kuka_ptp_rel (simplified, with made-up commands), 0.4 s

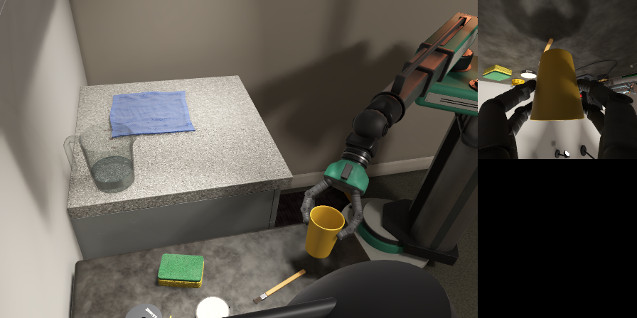R joints -69 129 175 9 -39 -101, 371 922 940, 18 76 -62, -97 24 1, 55, tips 19 -36 147, 18 35 146, -18 37 146, -18 -38 146. Torso joints 763. Camera 416 1502 1559, 20 -75 -63, -95 -30 6

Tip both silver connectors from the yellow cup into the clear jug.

PTP_REL {A1 7.04, A2 22.5, A3 21.1, A4 12.41, A5 -2.72, A6 -13.95}
GRIP(39.9)
